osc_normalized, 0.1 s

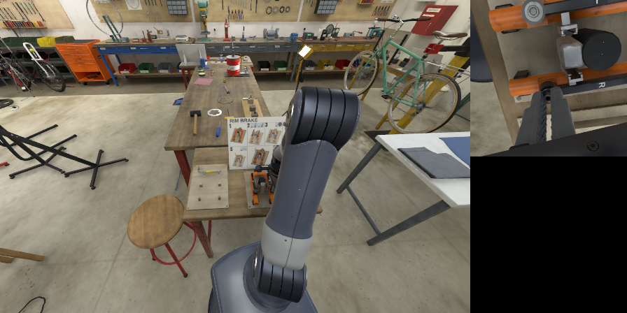R 365 -180 83, 0 0 -100, 99 -12 0, 8. Camera 18 127 726, 67 -22 -71, -31 -95 0

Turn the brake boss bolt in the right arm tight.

[0.000, 0.000, 0.000, -0.002, 0.000, -0.330, 1.00]
